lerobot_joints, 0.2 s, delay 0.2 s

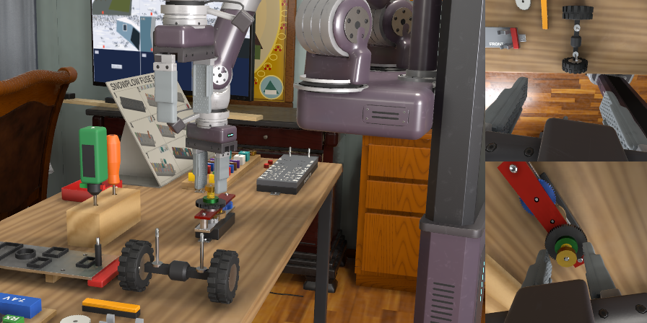R joints -53 48 22 86 0 24 156, 316 149 109, 0 0 -100, -97 22 0, 42. L joints 63 -1 28 113 0 40 -63, 198 460 310, 0 0 -100, 0 -100 0, 94. Torso joints 832. Base. Camera -306 1345 461, 41 -89 -22, -91 -42 2
{"right_j1.pos": -52.8, "right_j2.pos": 47.7, "right_j3.pos": 21.8, "right_j4.pos": 86.2, "right_j5.pos": -0.1, "right_j6.pos": 24.0, "right_j7.pos": 155.8, "right_grip.pos": 45, "left_j1.pos": 63.0, "left_j2.pos": -0.7, "left_j3.pos": 28.0, "left_j4.pos": 112.6, "left_j5.pos": -0.1, "left_j6.pos": 40.1, "left_j7.pos": -62.9, "left_grip.pos": 100, "t1.pos": 831.8, "forward.pos": 0.0, "left.pos": 0.0, "turn_left.pos": 0.0}

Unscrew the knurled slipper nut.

{"right_j1.pos": -52.7, "right_j2.pos": 47.8, "right_j3.pos": 21.8, "right_j4.pos": 86.1, "right_j5.pos": -0.1, "right_j6.pos": 24.1, "right_j7.pos": 155.5, "right_grip.pos": 0, "left_j1.pos": 63.0, "left_j2.pos": -0.7, "left_j3.pos": 28.0, "left_j4.pos": 112.6, "left_j5.pos": -0.1, "left_j6.pos": 40.1, "left_j7.pos": -62.9, "left_grip.pos": 100, "t1.pos": 831.8, "forward.pos": -0.1, "left.pos": 0.0, "turn_left.pos": 0.0}
